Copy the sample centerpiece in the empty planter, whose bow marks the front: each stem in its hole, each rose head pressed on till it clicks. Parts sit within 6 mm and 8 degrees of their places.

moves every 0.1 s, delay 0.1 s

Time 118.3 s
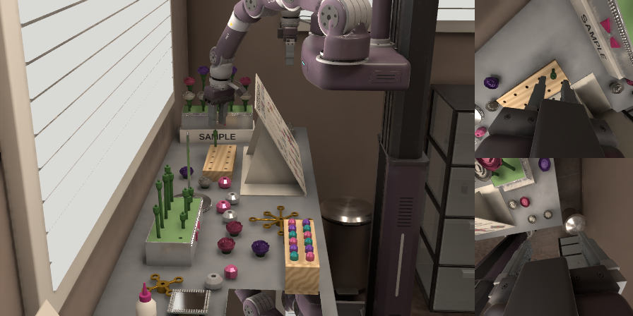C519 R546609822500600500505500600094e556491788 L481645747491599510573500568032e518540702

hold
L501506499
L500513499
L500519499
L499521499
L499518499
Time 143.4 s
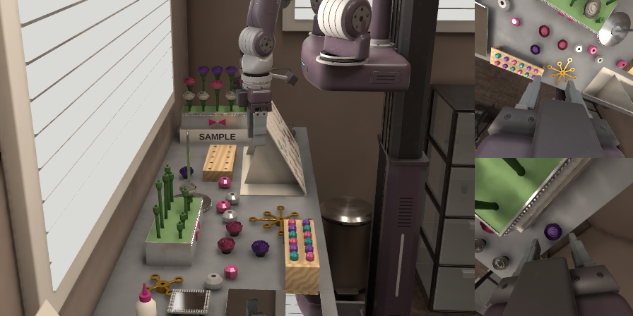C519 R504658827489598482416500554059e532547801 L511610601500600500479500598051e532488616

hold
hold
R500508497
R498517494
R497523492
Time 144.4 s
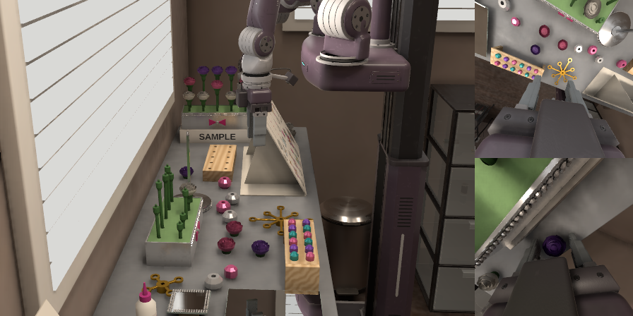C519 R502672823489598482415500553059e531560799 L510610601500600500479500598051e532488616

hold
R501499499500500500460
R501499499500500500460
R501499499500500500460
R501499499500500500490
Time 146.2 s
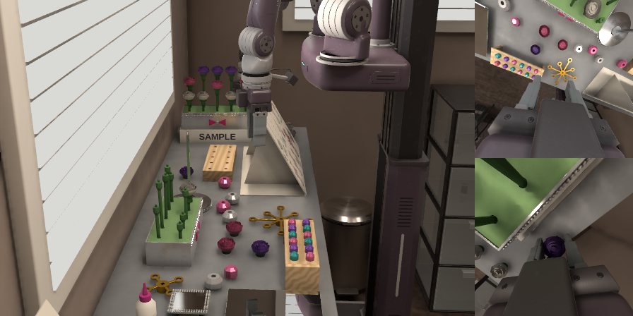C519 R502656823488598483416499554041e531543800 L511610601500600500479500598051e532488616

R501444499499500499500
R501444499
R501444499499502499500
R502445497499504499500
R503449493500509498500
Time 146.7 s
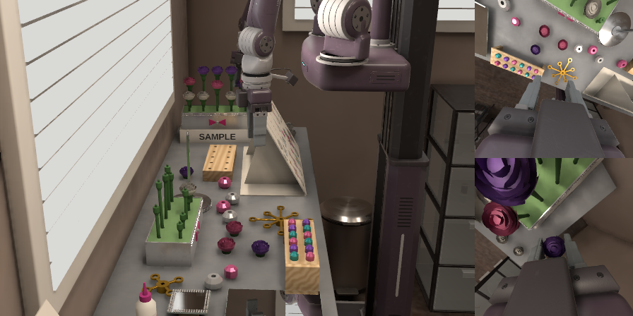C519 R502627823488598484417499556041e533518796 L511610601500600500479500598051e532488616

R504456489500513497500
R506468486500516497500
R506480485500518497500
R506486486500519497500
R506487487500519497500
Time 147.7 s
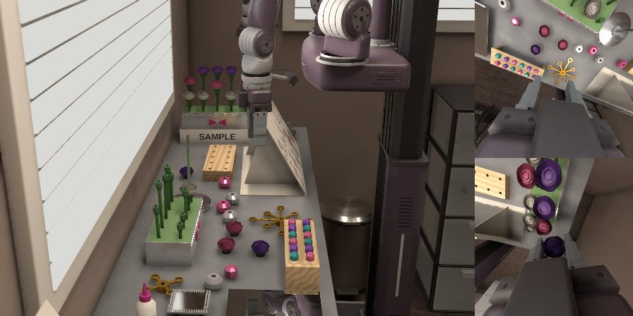C519 R508606809491599494468503595041e538493781 L511610601500600500479500598051e532488616

R506488486501518497500
R506488486501518497500
R506487486500519497500
R506487486500519497500
R507488487501518497500
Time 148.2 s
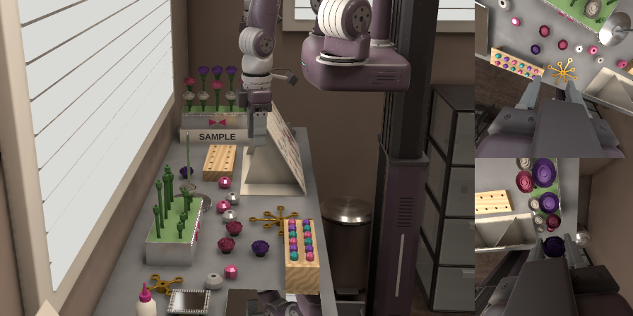C519 R511600802495600498502502600041e540486773 L511610601500600500479500598051e532488616

R506489488501516497500
R505490489500514497500
R505492491500512498500
R504493493500510498500
R503495494500507499500
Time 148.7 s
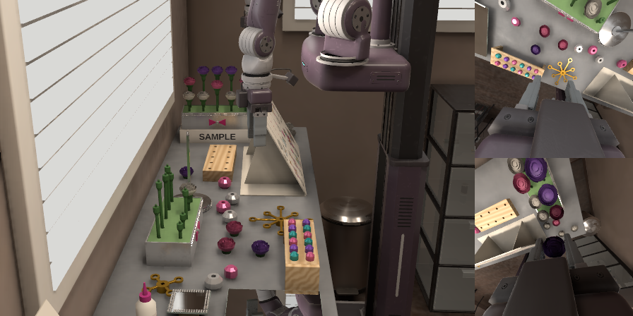C519 R513595797499600500527500596041e541482768 L511610601500600500479500598051e532488616

R502496496500504499500
R502498498
R502499499500501500500
R501500500
hold
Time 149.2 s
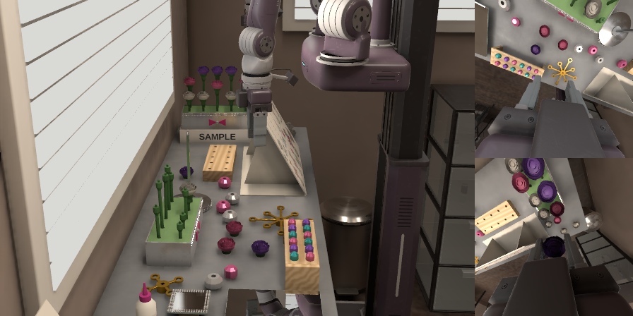C519 R514594796500600500531500595041e542481766 L511610601500600500479500598051e532488616

hold
hold
B500503500
B500514500
B500529501
L501501495 B499543501
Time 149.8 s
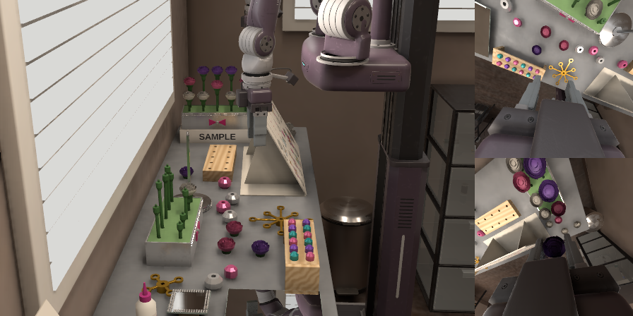C519 R513595792500600499531501595041e541481761 L510609597500600499479501598051e532488610

B499553501
B499559501
B499561502
B499557502
B500549501
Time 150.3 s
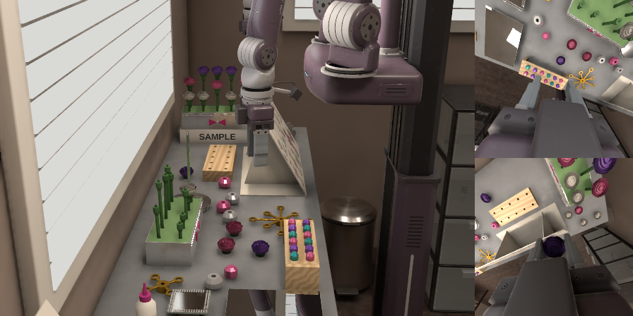C519 R512594759500600501530500595041e540481731 L510610564500600500479500598051e531488580

B500537500
B500524500
hold
hold
hold
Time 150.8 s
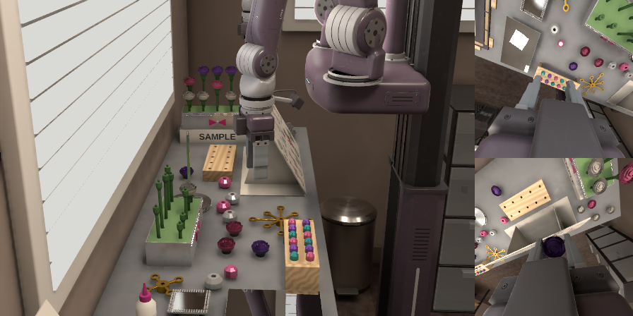C519 R511594749500600500530500595041e539481720 L510610553500600500478500598051e531488570

hold
hold
hold
hold
hold
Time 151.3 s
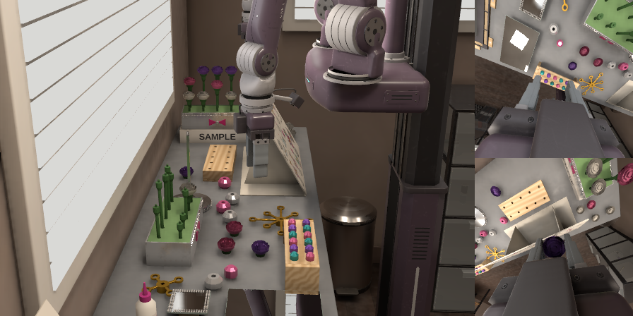C519 R511594749500600500530500595041e539481720 L510610553500600500478500598051e531488569

hold
R497501492500498501500
R492502480500496501500
R487504466500493501500
R483506456499490502500
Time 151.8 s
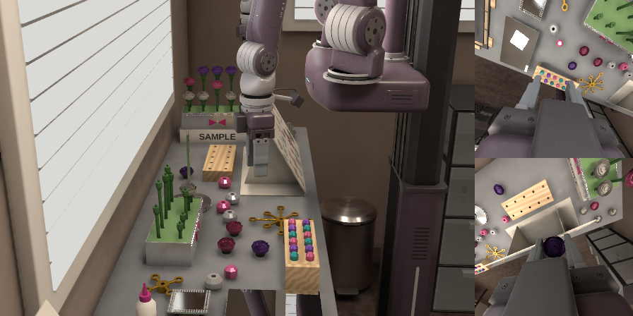C519 R508596742499600501525500597041e537481716 L510610554500600500478500598051e531488570

R480507450499489503500
R479507449499489503500
R479507449498489503500
R480508448498488503500
R479508448498488503500
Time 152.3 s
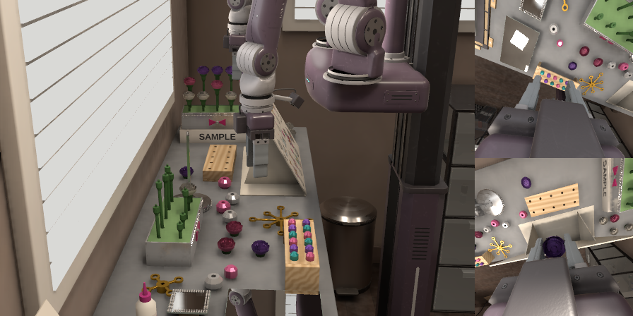C519 R497600715495600500504501600041e530482704 L510610554500600500478500598051e531488570

R479507449498489503500
R479507448498489503500
R479507448498488503500
R479507448498488503500
R479507448498488503500
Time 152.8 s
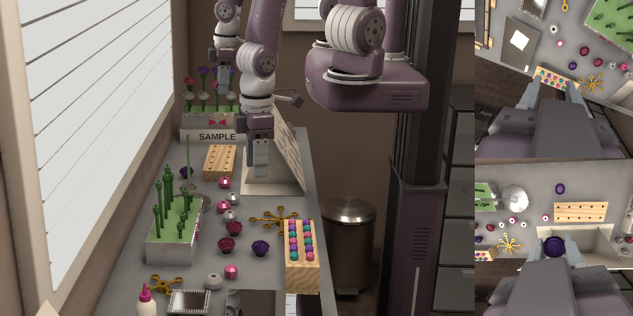C519 R486604688492600497484502599041e522485689 L509610554500600500478500598051e531488570

R479507448498489503500
R478507448498489503500
R478507448498488503500
R479507448498488503500
R479507448498489503500
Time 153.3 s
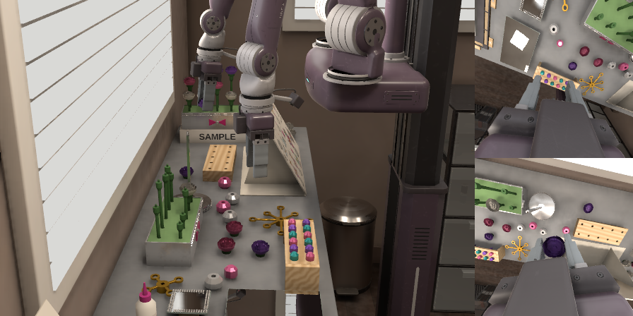C519 R475609660489599494464502593041e516493674 L509610554500600500478500598051e531488570

R479507449498489503500
R479507449499488503500
R479508448499488503500
R479507448498489503500
R479507450498489503500
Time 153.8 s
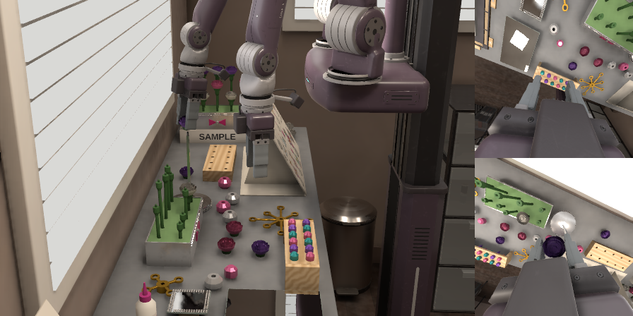C519 R464613633487599490445501584041e511503659 L509610553500600500478500598051e531488570

R481506454498489503500
R483506459498491503500
R487507466498493502500
R490508475499494502500
R494509486499496502500
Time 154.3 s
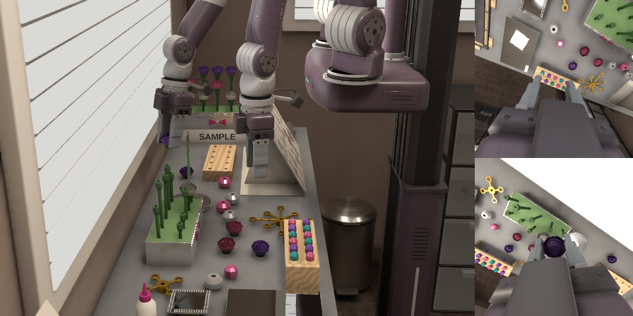C519 R456618613485598487433500575041e508516649 L509610553500600500478500598051e531488570

R498510494
hold
R500501501
hold
hold
hold
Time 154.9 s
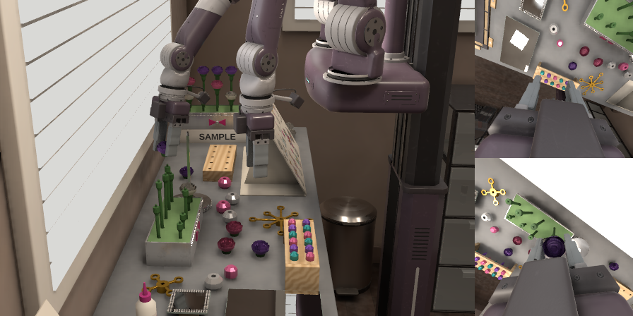C519 R455620611485598486432500574041e507519648 L509610553500600500478500598051e531488570

hold
hold
R501499502
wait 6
R504503501
R507508500
R506510500
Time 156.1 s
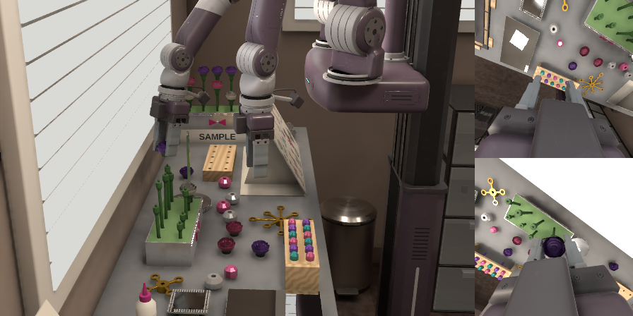C519 R456622611485598486432500574041e507519648 L509610554500600500478500598051e531488570

R503509500
R499507500
R497507499
R498506499
R500506500
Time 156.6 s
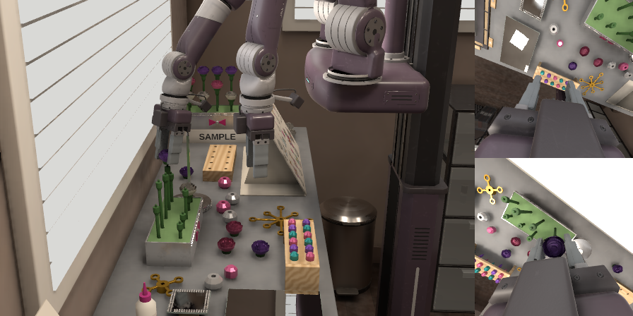C519 R456627610485598486432500574041e506524647 L509610554500600500478500598051e531488570

hold
hold
hold
hold
R501504502
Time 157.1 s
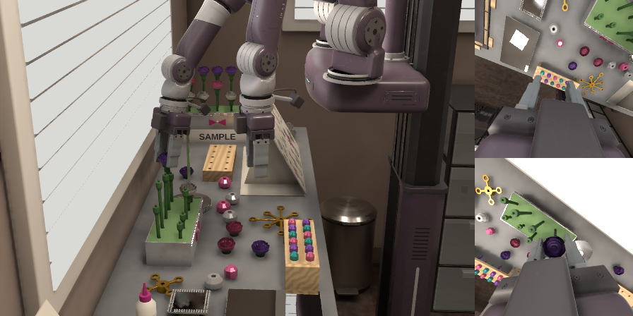C519 R456627610485598486432500574041e506524647 L510610554500600500478500598051e531488570

R502507502
R503511502
R503513502
R503509503
R503504503
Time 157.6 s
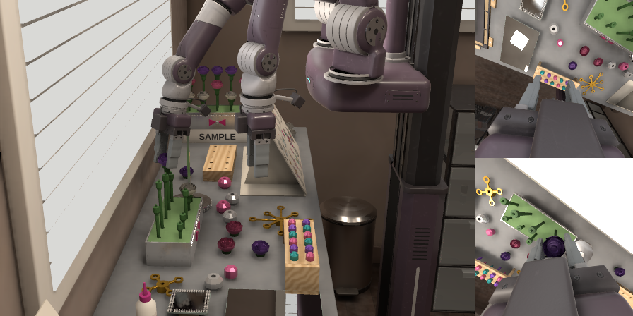C519 R456628610484597485432500574041e506525647 L510610554500600500479500598051e531488569

R502501503
R502500503
R502499503
hold
hold
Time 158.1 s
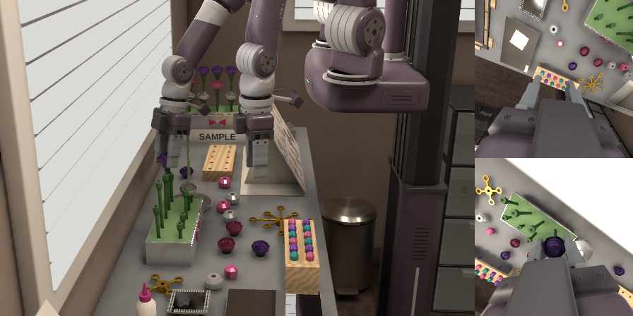C519 R456628610484598485432500574041e506524647 L509610554500600500479500598051e531488570

hold
R501499501501500500510
hold
hold
hold
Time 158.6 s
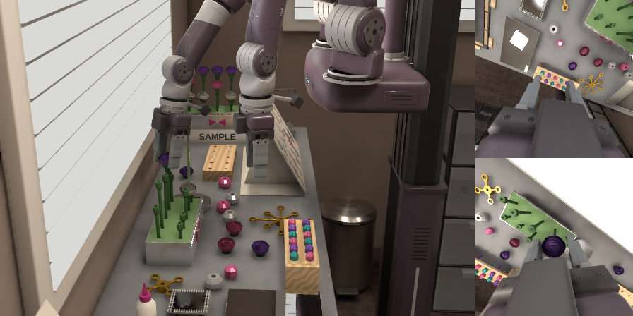C519 R456628610485598486432500574051e506524647 L509610554500600500478500598051e531488570

hold
hold
hold
R502494502
R503488502
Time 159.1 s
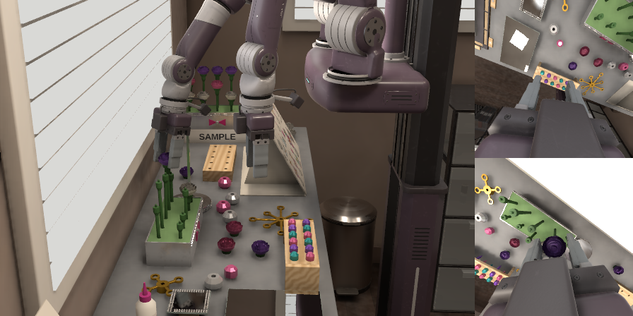C519 R456627610485598486432500574051e507523647 L509610554500600500478500598051e531488570

R504480503
R505474505
R505467507
R506463512500502499508
R512467525500505499500
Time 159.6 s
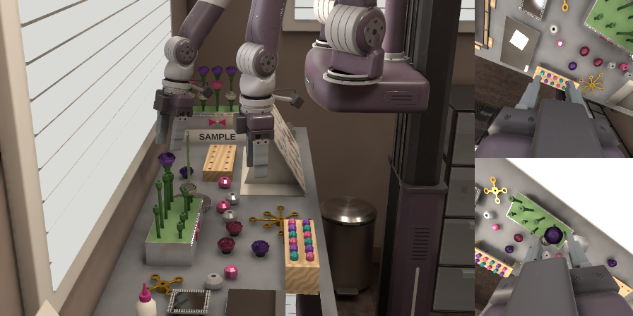C519 R458613613484598486433500574059e510511650 L509610553500600500478500598051e531488570

R518475538500507500500
R523485547500508500500
R524492551500509499500
R525496553501510499500
R525497553501510499500
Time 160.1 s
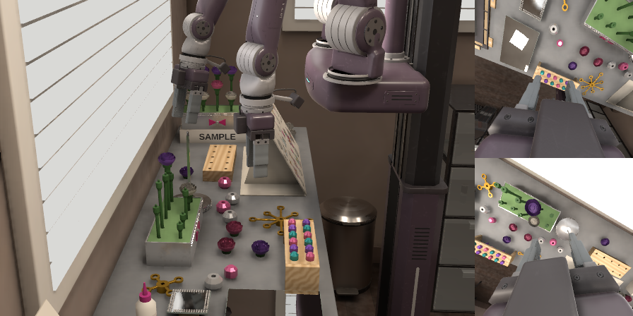C519 R468605637482598488445500583059e517495663 L510610554500600500478500598051e531488570

R525497553502510500500
R524497553503510500500
R525497553503510500500
R525497553502510500500
R525497553502510500500
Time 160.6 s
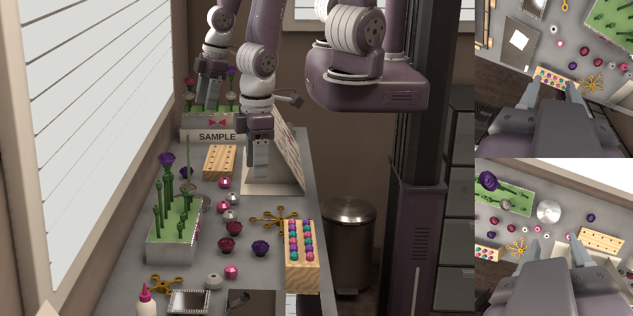C519 R480604664480598494461498592059e523487676 L509610554500600500478500598051e531488569

R525497553502510499500
R525497554502510499500
R525498554502510499500
R525498555503510499500
R525497556503510499500
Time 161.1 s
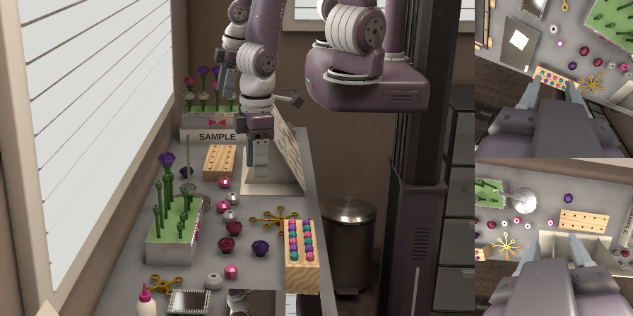C519 R492603690480598500478495597059e530482690 L509610554500600500478500598051e531488569

R525497556503510499500
R525497557502510498500
R526497557502510498500e516497528
R526496557502510498500e519498527
R527496557502510497500e519500527
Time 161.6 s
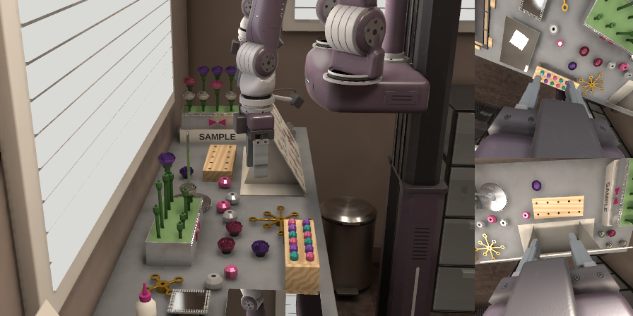C519 R504601717483598507496492600059e536480703 L509610554500600500478500598051e531488570

R528496557501510497500e516501528
R528497556501510497500e515502527
R528497556502510497500
R528498554502510497500
R527497553501510498500
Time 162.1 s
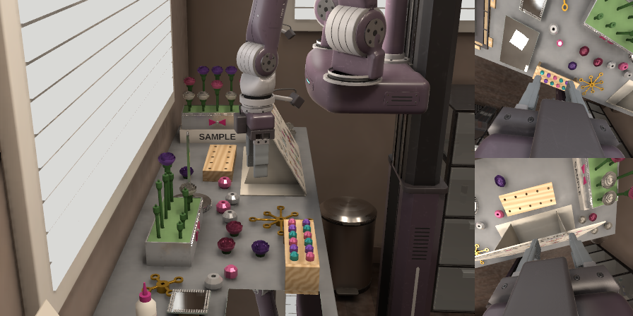C519 R517600745489599510513491599059e543481717 L510610554500600500478500598051e531488570

R526497552500510499500
R525497552499510501500
R525497552498509504500
R524498551497508506500
R523497551498508506500
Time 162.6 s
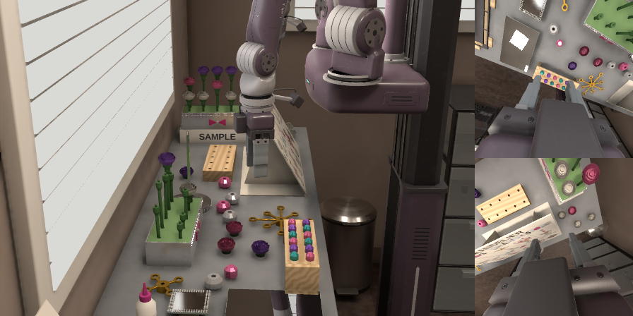C519 R529598772485599508529497596059e552485731 L510610554500600500478500598051e531488570

R523497551499509506500
R524497551500510504500
R524498551500510501500
R524500551501509500500
R524505550501509499500
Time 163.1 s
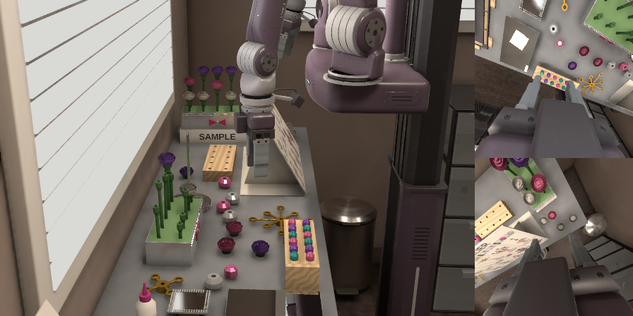C519 R540597799481598508544501590059e560494745 L510610554500600500478500598051e531488570

R521518544501509499500
R517532535501507500500
R511544522501505500500
R506551511
R502554503
